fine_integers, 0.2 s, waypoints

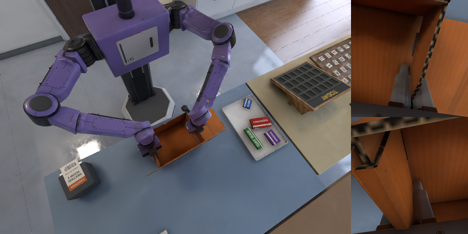R 563 -187 20, 37 -4 -93, 4 100 -3, 15. L 551 56 17, 2 0 -100, 4 100 0, 6. Base. Camera 703 -188 835, -30 23 -93, 53 85 4
56263,-18722,1952,433,27652,-455,1507,55141,5589,1722,699,31241,11,642,0,0,0

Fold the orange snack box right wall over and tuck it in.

56579,-19415,95,489,27444,-640,1354,55150,5563,710,741,31412,-73,46,-19,0,-3
